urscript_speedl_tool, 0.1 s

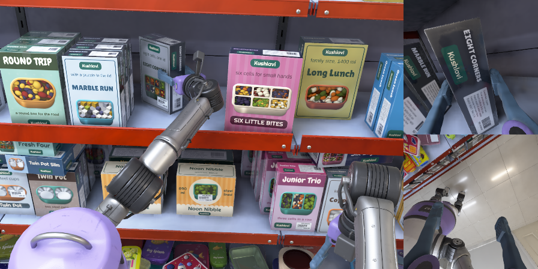R 276 561 502, 0 100 0, 69 0 -72, 100. L -70 406 1139, -48 2 87, 87 0 49, 70. Camera 1944, 1 47 88, 100 -3 0

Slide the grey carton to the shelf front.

speedl(in_tool([0.000, 0.001, 0.000, 0.00, 0.00, 0.00]), a=5) # right
rq_move(0) # right
speedl(in_tool([-0.004, -0.056, -0.120, 0.34, 0.03, 0.07]), a=5) # left
rq_move(101) # left
